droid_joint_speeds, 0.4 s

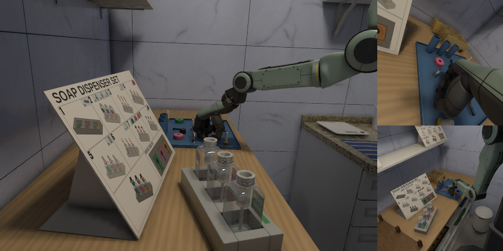R joints 17 5 73 3 -40 -4, 582 -130 8, 0 0 -100, 97 -25 0, 1, tips 22 40 129, 24 68 131, 8 53 90, -13 48 80. Torso joints 834. Base. Camera 295 766 341, 36 -89 -28, -92 -39 4

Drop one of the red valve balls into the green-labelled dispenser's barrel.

[-0.01, -0.06, 0.25, -0.01, -0.19, 0.01, 1.00, 0.002, 0.008, -0.004, 0.003, -0.004, -0.003, 0.002, -0.001, -0.015, 0.000, 0.000, -0.013, 0.000, 0.000, 0.000, 0.000]
